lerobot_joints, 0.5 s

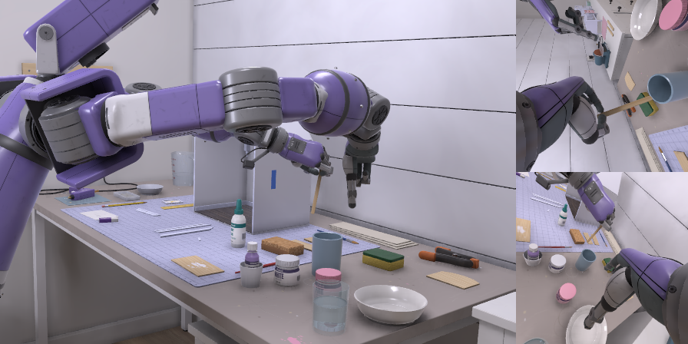R joints -39 125 63 69 129 -57 -43, 618 -326 242, 0 0 -100, 71 70 0, 72, tips 15 -12 123, 15 106 124, 6 44 74, -10 40 66. L joints 126 4 -105 66 40 -33 4, 730 -114 252, 81 19 -55, -25 97 -4, 0, tips 18 -34 107, 19 -55 108, 7 -44 64, -11 -42 57. Torso joints 387. Camera -282 -1177 482, 60 79 -16, 80 -60 3
{"right_j1.pos": -38.9, "right_j2.pos": 125.0, "right_j3.pos": 63.1, "right_j4.pos": 68.7, "right_j5.pos": 128.7, "right_j6.pos": -56.5, "right_j7.pos": -42.7, "right_grip.pos": 75, "right_thumb_x.pos": 14.9, "right_thumb_y.pos": -12.4, "right_thumb_z.pos": 122.9, "right_index_x.pos": 15.3, "right_index_y.pos": 105.5, "right_index_z.pos": 123.8, "right_middle_x.pos": 5.8, "right_middle_y.pos": 43.7, "right_middle_z.pos": 74.2, "right_ring_x.pos": -10.2, "right_ring_y.pos": 40.1, "right_ring_z.pos": 65.9, "left_j1.pos": 125.6, "left_j2.pos": 3.7, "left_j3.pos": -104.7, "left_j4.pos": 65.5, "left_j5.pos": 40.4, "left_j6.pos": -33.4, "left_j7.pos": 4.5, "left_grip.pos": 0, "left_thumb_x.pos": 17.5, "left_thumb_y.pos": -34.5, "left_thumb_z.pos": 106.7, "left_index_x.pos": 19.0, "left_index_y.pos": -55.0, "left_index_z.pos": 108.0, "left_middle_x.pos": 6.6, "left_middle_y.pos": -44.4, "left_middle_z.pos": 64.2, "left_ring_x.pos": -10.7, "left_ring_y.pos": -42.0, "left_ring_z.pos": 57.1, "t1.pos": 386.7}

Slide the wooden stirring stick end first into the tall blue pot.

{"right_j1.pos": -38.9, "right_j2.pos": 124.9, "right_j3.pos": 63.1, "right_j4.pos": 68.7, "right_j5.pos": 128.7, "right_j6.pos": -56.6, "right_j7.pos": -42.7, "right_grip.pos": 74, "right_thumb_x.pos": 14.9, "right_thumb_y.pos": -11.6, "right_thumb_z.pos": 123.2, "right_index_x.pos": 15.3, "right_index_y.pos": 105.2, "right_index_z.pos": 123.6, "right_middle_x.pos": 5.8, "right_middle_y.pos": 43.6, "right_middle_z.pos": 74.1, "right_ring_x.pos": -9.9, "right_ring_y.pos": 39.9, "right_ring_z.pos": 66.4, "left_j1.pos": 119.3, "left_j2.pos": -5.9, "left_j3.pos": -103.9, "left_j4.pos": 46.8, "left_j5.pos": 45.9, "left_j6.pos": -25.0, "left_j7.pos": -10.2, "left_grip.pos": 0, "left_thumb_x.pos": 18.5, "left_thumb_y.pos": -39.5, "left_thumb_z.pos": 103.7, "left_index_x.pos": 19.6, "left_index_y.pos": -51.2, "left_index_z.pos": 105.9, "left_middle_x.pos": 6.6, "left_middle_y.pos": -44.5, "left_middle_z.pos": 64.2, "left_ring_x.pos": -10.7, "left_ring_y.pos": -42.0, "left_ring_z.pos": 57.0, "t1.pos": 386.4}
